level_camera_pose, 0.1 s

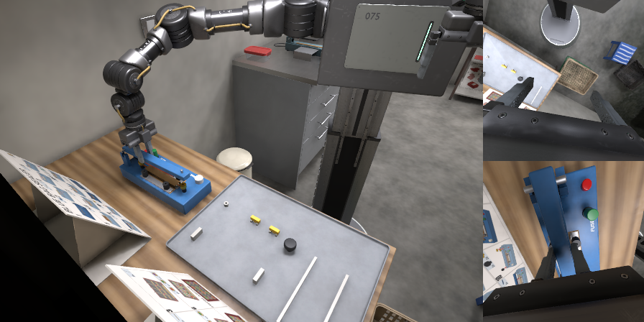R -348 590 751, 2 100 -4, 58 2 81, 29. L 457 249 586, 0 100 0, 96 0 -30, 110. Camera 714, -2 64 77, 100 2 0
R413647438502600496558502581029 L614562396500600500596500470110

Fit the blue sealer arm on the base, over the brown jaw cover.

R413648438503600496558502581000
